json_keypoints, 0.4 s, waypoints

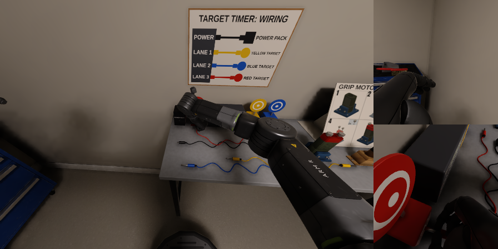R 633 -49 30, 41 28 -87, -3 -95 -32, 0, tips 17 40 103, 19 57 106, 6 45 63, -10 43 56, -22 42 51. L 360 482 377, 78 16 -60, -9 -93 -36, 96, tips 15 12 123, 21 -106 124, 4 -106 125, -13 -107 122, -28 -104 102. Base. Head 0 38. Camera 111 3 503, 74 0 -67, 0 -100 0
{"right": {"points": [584.0, -82.6, 134.3, 633.1, -39.2, 33.4, 632.6, -58.1, 26.9], "thumb": [17.2, 39.9, 103.0], "index": [19.0, 56.7, 105.9], "middle": [6.2, 44.6, 62.7], "ring": [-10.1, 43.0, 56.2], "little": [-21.9, 41.8, 51.0]}, "left": {"points": [265.6, 462.5, 448.9, 354.6, 428.2, 355.8, 364.8, 535.7, 398.1], "thumb": [15.0, 12.0, 123.1], "index": [21.1, -105.6, 124.2], "middle": [4.0, -106.2, 125.3], "ring": [-12.6, -106.9, 121.5], "little": [-28.2, -104.4, 102.2]}, "base": [0.0, 0.0, 0.000], "head": [0.000, 0.664]}

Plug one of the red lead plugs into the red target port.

{"right": {"points": [597.1, -82.4, 133.3, 645.6, -38.9, 32.1, 645.0, -57.9, 25.6], "thumb": [19.9, 48.9, 100.0], "index": [20.9, 45.9, 98.6], "middle": [6.2, 45.6, 61.7], "ring": [-10.0, 44.0, 55.1], "little": [-21.8, 41.7, 50.0]}, "left": {"points": [266.8, 462.6, 448.6, 355.6, 428.2, 355.4, 365.9, 535.7, 397.6]}, "base": [0.2, 0.1, 0.000], "head": [0.001, 0.663]}
